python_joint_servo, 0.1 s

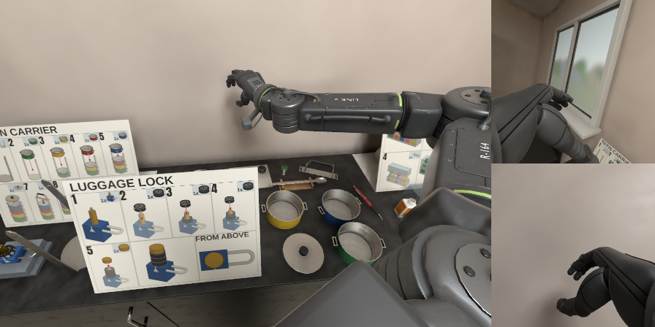R joints 94 75 -103 117 -6 -42 98, 606 -312 330, 74 0 -67, 67 0 74, 38, tips 12 14 104, 20 65 105, 5 64 105, -8 34 56, -18 33 50. L joints 74 115 -13 131 90 -64 98, 339 359 638, 80 -39 -46, -57 -75 -34, 81, tips 13 10 103, 18 -89 104, 3 -89 105, -11 -90 102, -24 -88 86. Torso joints 789. Base. Head -32 46. Camera 120 -42 634, 59 -37 -72, -53 -85 0
right.servo_j([1.637, 1.307, -1.798, 2.048, -0.097, -0.738, 1.702])
right.gripper.move(0.038)
right.move_thumb(0.012, 0.014, 0.104)
right.move_index(0.020, 0.065, 0.105)
right.move_middle(0.005, 0.064, 0.105)
right.move_ring(-0.008, 0.034, 0.056)
right.move_little(-0.018, 0.033, 0.050)
left.servo_j([1.286, 2.000, -0.221, 2.278, 1.577, -1.124, 1.713])
left.gripper.move(0.081)
left.move_thumb(0.013, 0.010, 0.103)
left.move_index(0.018, -0.089, 0.104)
left.move_middle(0.003, -0.089, 0.105)
left.move_ring(-0.011, -0.090, 0.102)
left.move_little(-0.024, -0.088, 0.086)
torso.move(0.789)
base.move(0.000, 0.000, 0.000)
head.move(-0.557, 0.804)

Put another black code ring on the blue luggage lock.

right.servo_j([1.657, 1.328, -1.821, 2.053, 0.021, -0.723, 1.616])
right.move_ring(-0.008, 0.034, 0.055)
left.servo_j([1.287, 2.000, -0.221, 2.278, 1.578, -1.125, 1.712])
head.move(-0.556, 0.804)
